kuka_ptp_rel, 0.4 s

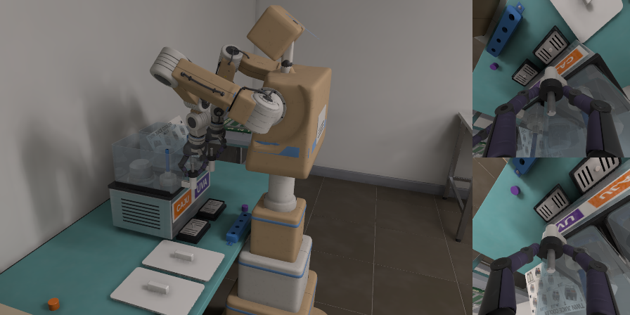R joints 109 -10 -115 107 -73 4 157, 328 -88 272, 20 -19 -96, 68 73 -1, 34, tips 0 -26 145, 0 25 146. L joints 117 9 -127 126 -43 -11 66, 329 96 272, 20 -19 -96, 68 73 0, 34, tips 0 25 146, 0 -25 146. Torso joints 590. Base. Camera -260 1303 868, 30 -88 -37, -94 -34 3

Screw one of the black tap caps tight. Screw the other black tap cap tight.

R: PTP_REL {A1 0.64, A2 0.45, A3 -0.65, A4 2.44, A5 1.39, A6 -2.19, A7 -4.04}
R: GRIP(36.0)
R: SET_thumb({thumb_x 0.0, thumb_y -13.7, thumb_z 3.2})
R: SET_index({index_x 0.0, index_y 19.0, index_z 5.3})
L: PTP_REL {A1 0.03, A2 -1.82, A3 0.68, A4 0.16, A5 -1.96, A6 -0.90, A7 8.68}
L: GRIP(35.9)
L: SET_thumb({thumb_x 0.0, thumb_y 10.2, thumb_z 2.3})
L: SET_index({index_x 0.0, index_y -15.3, index_z 3.7})
